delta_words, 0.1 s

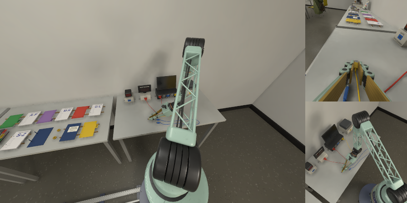R -12 884 676, -79 61 -5, -7 0 100, 15. Base. Camera 911, 0 69 73, 100 0 0

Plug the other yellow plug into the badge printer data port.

R left 1 down 2 away 1 tipaway 0 close 10 B500500500
